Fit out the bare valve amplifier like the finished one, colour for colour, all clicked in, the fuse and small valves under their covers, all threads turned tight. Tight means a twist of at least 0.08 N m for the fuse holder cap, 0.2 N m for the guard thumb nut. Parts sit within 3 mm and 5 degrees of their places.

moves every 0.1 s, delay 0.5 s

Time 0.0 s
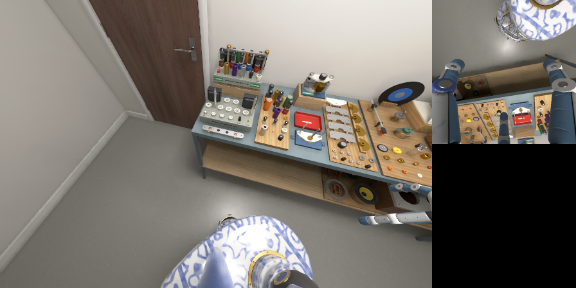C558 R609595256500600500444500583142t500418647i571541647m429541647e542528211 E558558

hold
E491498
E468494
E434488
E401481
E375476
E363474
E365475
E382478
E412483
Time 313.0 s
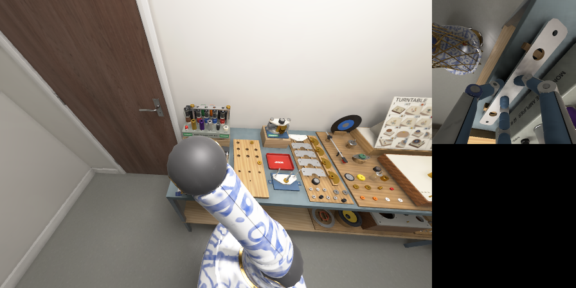C548 R479683324500599511504489599024t500492647i522514646m478514645e493550280 E503548

hold
R501498501
R501494500
R500491500
R500491500
R500494500
R500497500
hold
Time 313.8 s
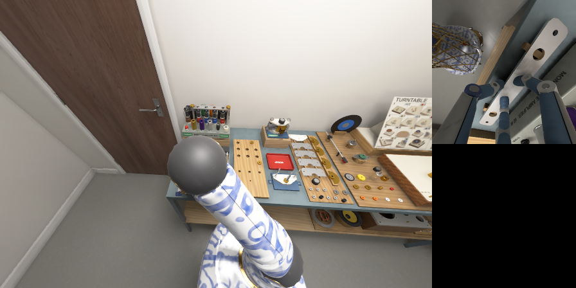C548 R479683324501599511504489599023t500492646i522513645m478513645e494550280 E503548

R500499500t500511494m516492493
hold
hold
R500489500
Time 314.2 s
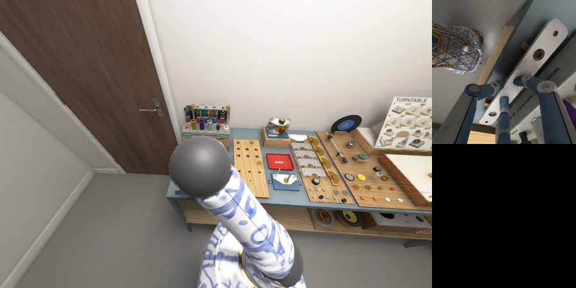C548 R479680324501599510504490599023t500492646i522513645m478513645e495549278 E503548

R500478501
R501467503
R502461506
R503457511500500501500
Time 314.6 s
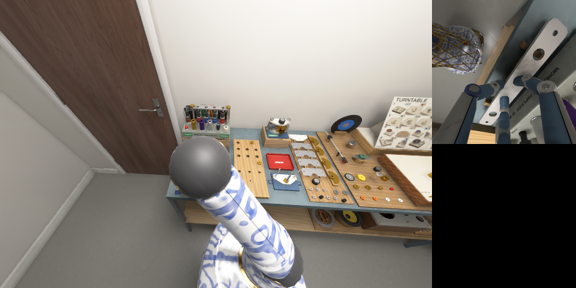C548 R479680324501599510504490599023t500492646i522513645m479514645e495548278 E503548

R504457515
R505457518499501501500i483492492
R505458520499501501500
R506459523
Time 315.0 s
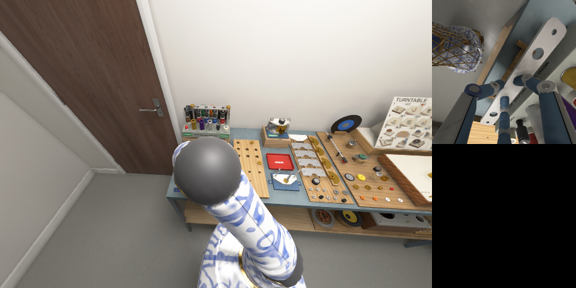C548 R479669325500599510504490599023t500492646i522513646m479514645e502543272 E503548

R507461525500500501500
R508465528500500502500e504499504
R509472531499501502500
R509481534499501502500
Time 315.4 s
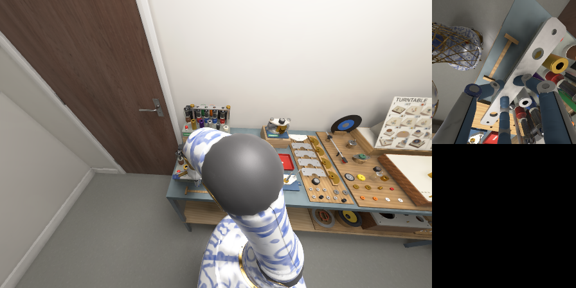C548 R481651332498600509505491599023t500493646i522513645m479514645e512538270 E503548

R509490535500500502500
R508498526500500502500
R505503516
R502504507
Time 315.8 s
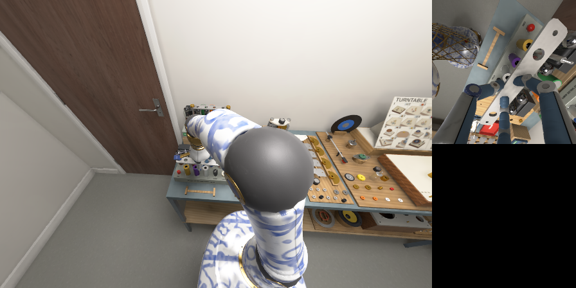C548 R483636343496600509505491599023t500493646i521513645m479514645e515537272 E503548

R501502503
R500500501
hold
R500500500t500510494i483491492m517492492
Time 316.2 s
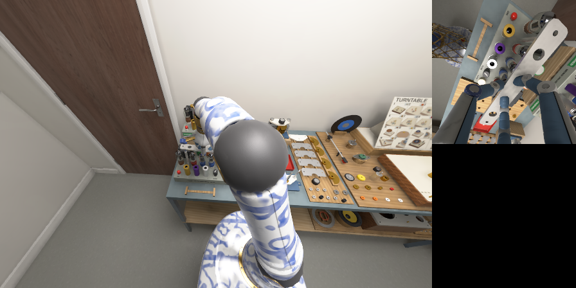C548 R486632354494600507506493600023t500493646i521514645m478513645e512540277 E503548

hold
hold
R500503499502499501500
R500507499504498501500
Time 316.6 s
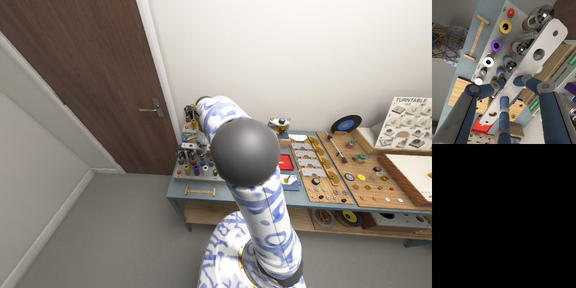C548 R486633357493599508506493600023t500493646i521514645m478513645e511540279 E503548

R501506499
R500504501
R500502501
R499501500
hold
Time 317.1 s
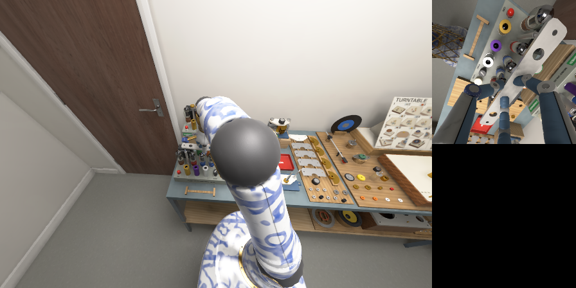C548 R486635356492599509506491599023t500493645i522513645m479514645e512540278 E503548

R500500498
hold
R501500499
R501500500t500509495
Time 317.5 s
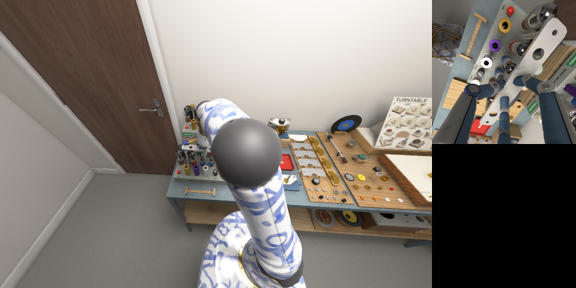C548 R486636357492599511505489599023t500493645i522513645m479514645e511540279 E503548

R502500500
R501500501
hold
R499501501
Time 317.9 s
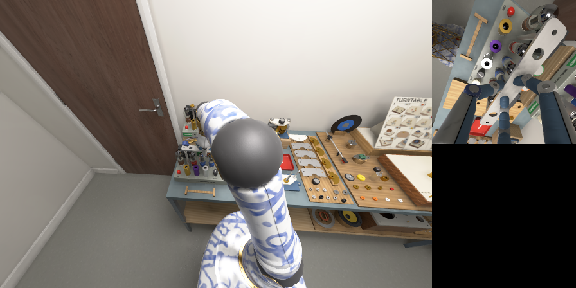C548 R486636356492599511505489599023t500493645i522513645m479514645e511540278 E503548

hold
R499500500
hold
R500500499
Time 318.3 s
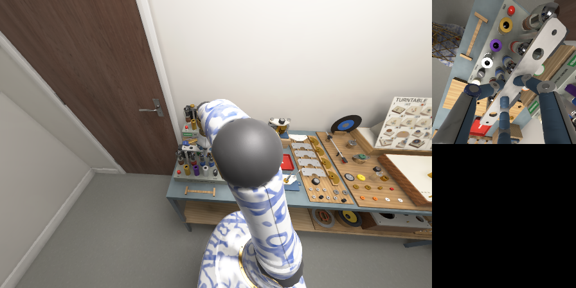C548 R487637356492599511505489599023t500492645i522513645m479514645e511540279 E503548

hold
hold
Rt500509496i482492492m517492492
hold
hold
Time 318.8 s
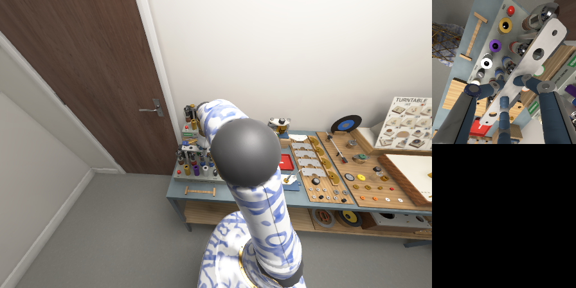C548 R486637357492599511505489599023t500492645i522513645m479513645e511540279 E503548

R500501500
R500503500
R501503500
R501502500
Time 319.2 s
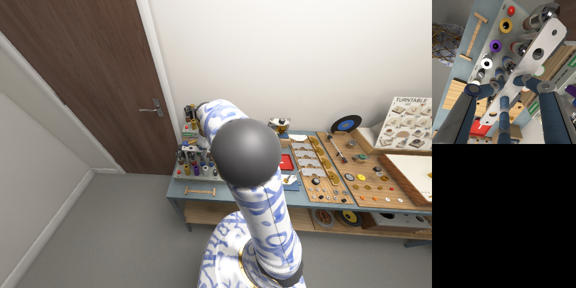C548 R486637356492599511505489599023t500492646i522513645m479513645e511540279 E503548

R500501500500501500500
R499501500500501499500
R500501500
R500501500500500498500
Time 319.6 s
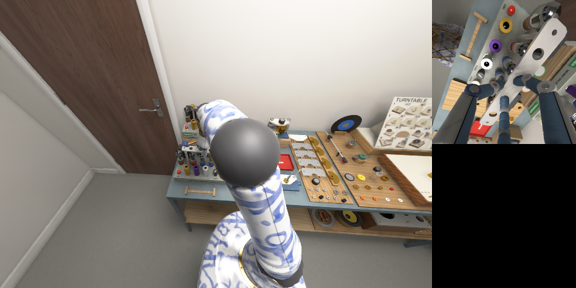C548 R486638356492599511505489599023t500492646i522513645m479513645e511540279 E503548

hold
R500500499500499499500
R500500500
R500500500500500499500
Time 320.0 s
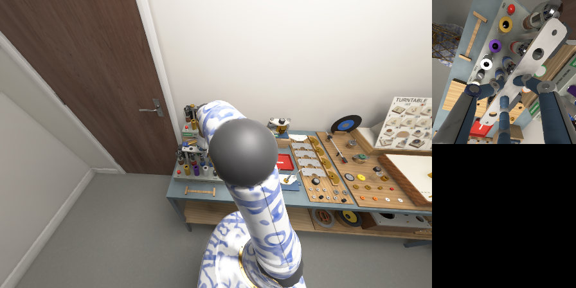C548 R486639356493599511506489599023t500492646i522513645m479513645e510541279 E503548

R500500501500501499500
R500500501
R500500501500501500500
R500500500
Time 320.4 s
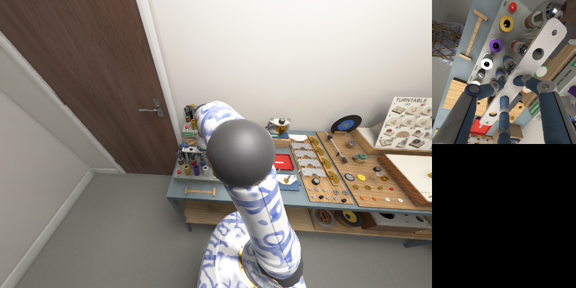C548 R486639356495599511505489599023t500492646i522513645m479513645e509541279 E503548

R500500499500499499500
hold
hold
R500500500
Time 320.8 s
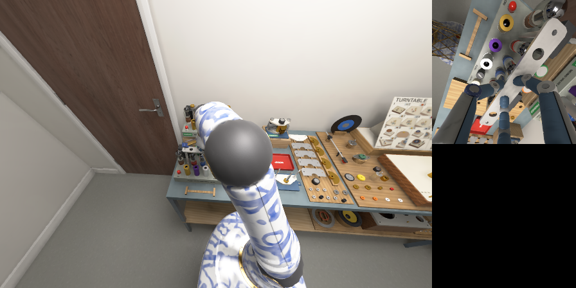C548 R486640357496599511506489599023t500492646i522513645m479513645e509542280 E503548

R500500500500501499500
R500500500
R500500500
hold
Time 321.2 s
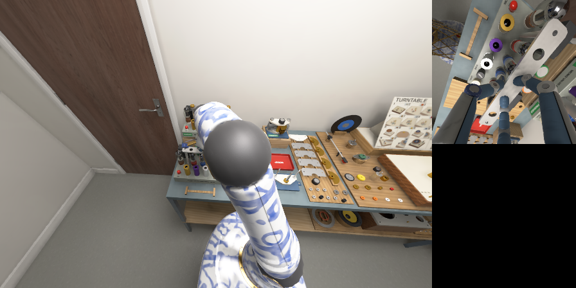C548 R486640357497599511505489599023t500492646i521513645m479513645e509542280 E503548

hold
R500501500500500499500
R500502500
R500503500500500499500
R500504500500500499500
R500504500
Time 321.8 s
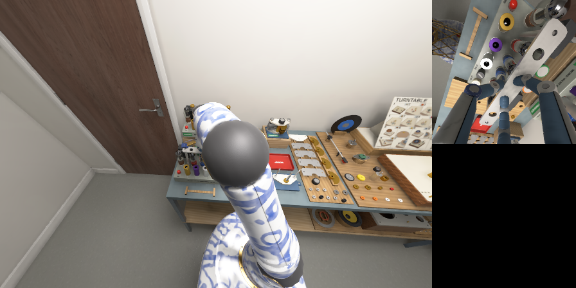C548 R486640357498599511505489599023t500492646i521513645m479513645e508542280 E503548

R500503500
hold
hold
hold
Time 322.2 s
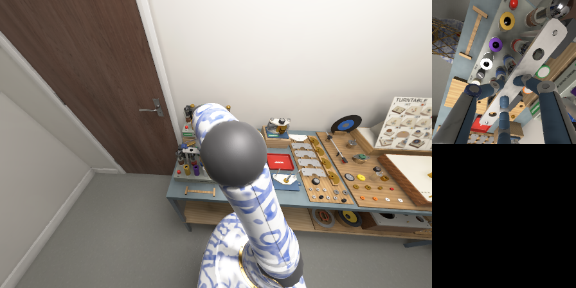C548 R486641357499599511505489599023t500492646i521513645m479513645e507542280 E503548

hold
Rt500507497i486494494m514495495
Rt500502499i495498498m505498498
R500499499t500499500i501500500m499500500
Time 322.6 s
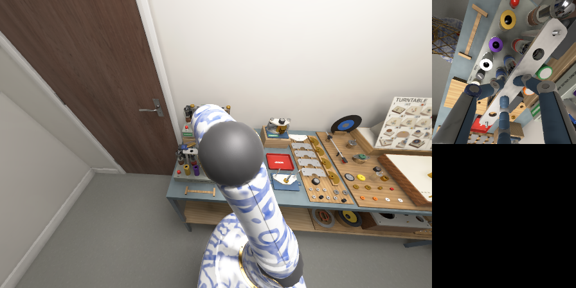C548 R486642357499599511505489599023t500492646i521513645m479513645e506543280 E503548

Rt500499500i501501500m499500500
R500499500t500498500i501501500m499501500
Rt500498500i502501500m498501500
Rt500492500i505503500m495503500
Rt500486500i506503500m493504500
Rt500486500i505502501m493503501
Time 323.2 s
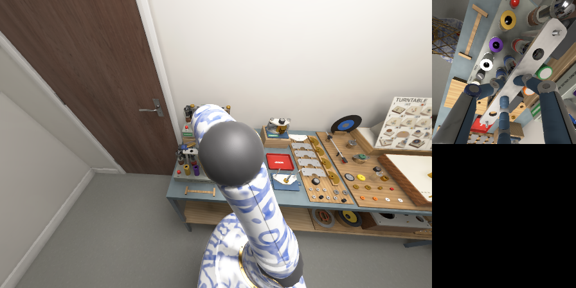C548 R486642356499599511505489599027t500490647i523514646m477514646e507543280 E503548

Ri505502501m493503501
Ri506502502m492503502
Rt500498500i507502502m491503502
Ri508502502
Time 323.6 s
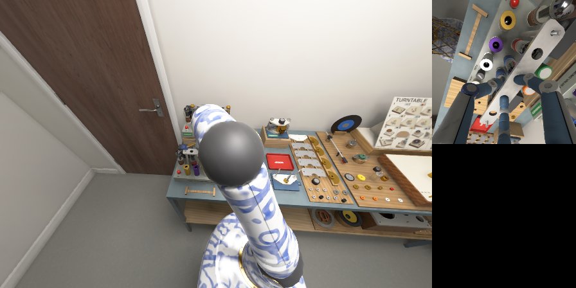C548 R486642357499599511505489599035t500483647i526516645m475516645e507543280 E503548

Rm490503502
Ri509503502m489503502
Ri510503502m488504502
Ri511503502m487504503
Ri512503502m486504503
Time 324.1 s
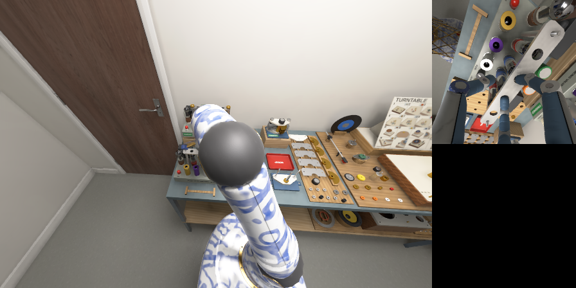C548 R486642357499599511505489599043t500473647i526516646m473517645e507543280 E503548

Rm485504503
Ri513503502m484504502
Rt500502500i502498502m498499502
Ri499497501m501498501
Ri498497501m502497501
Ri496497500m503497500
Rt500501499i498499499
Rt500506498i493496497m506496497
Rt500499500i498499500m502498500
Rt500498501m502499500
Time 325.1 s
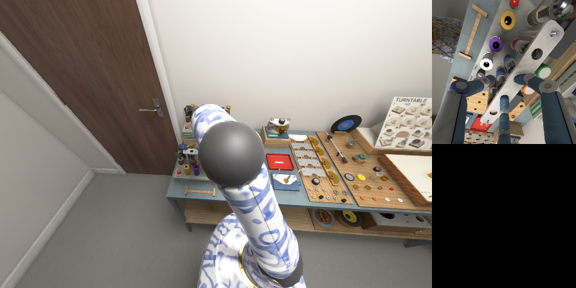C548 R486642357499599511505489599041t500475647i525515647m474516647e507543280 E503548

Rm502499501
hold
Rm503499500
R500499500
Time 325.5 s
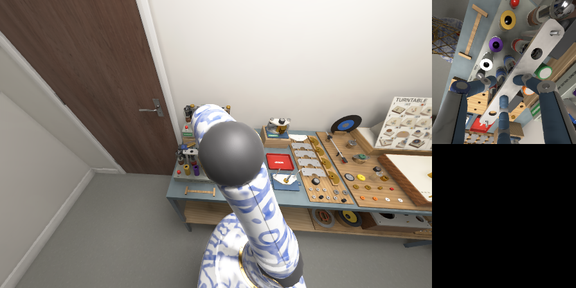C548 R486642357499599511505489599034t500478645i522513646m477513646e506543280 E503548

R500497500m503499499
R500495500i498499499m504499499
R500492500
R500491499m503499499
R500490499i500501500m499500500
R500489500i501500500
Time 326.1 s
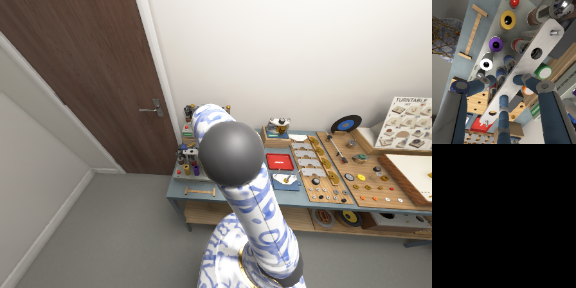C548 R486642357499599511505489599036t500475647i523513647m477513647e507543280 E503548

R500490501
R501492500
R501495500
hold
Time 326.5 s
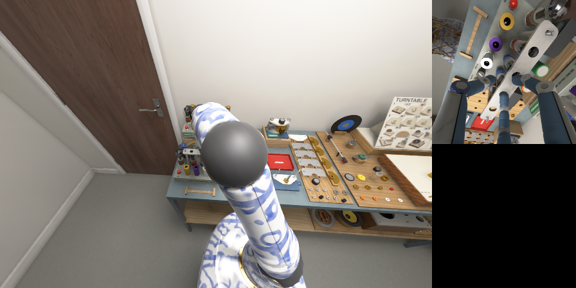C548 R486639357499599511505489599033t500475647i521512646m480512646e508542279 E503548

hold
R508499502500495499500
R518498503499489499500m499500500
R527497505499485499500
